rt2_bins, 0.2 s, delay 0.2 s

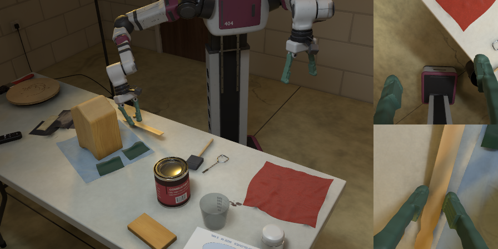R 300 -494 30, 35 23 -91, 55 -84 1, 22. L 601 61 302, 9 0 -100, 30 -95 3, 100. Camera 1702 -458 908, -83 10 -55, 16 98 -6

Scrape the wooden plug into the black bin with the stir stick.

0 119 141 128 128 128 128 214 128 128 128 128 128 128 0
